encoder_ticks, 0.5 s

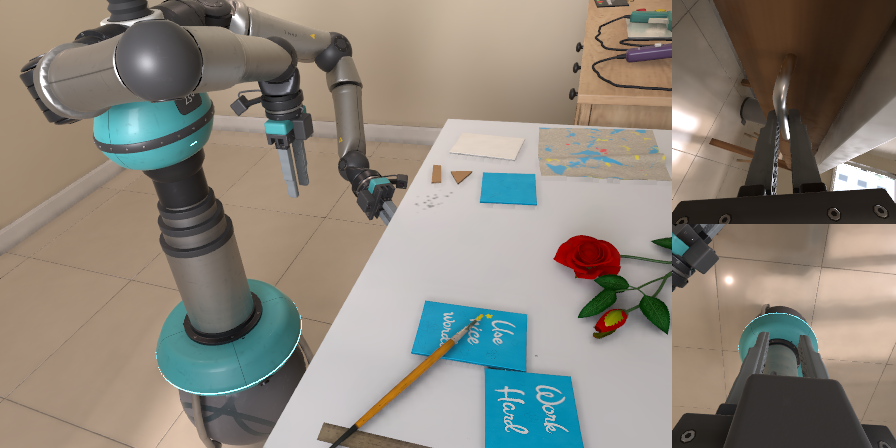R joints 105 23 -108 124 -85 72 -81, 282 -5 185, 0 1 -100, 0 -100 -1, 32. L joints 60 46 -118 94 -79 -36 73, 458 69 44, 71 -65 -27, 36 0 93, 10. Torso joints 109. Camera 714 -717 642, -38 74 -55, 92 39 -12
3247,2305,819,3460,1085,2863,1121,32,2734,2574,700,3114,1144,1639,2880,10,109

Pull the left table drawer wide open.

3247,2305,819,3462,1084,2863,1123,32,2699,2630,670,3240,1182,1572,2757,0,109
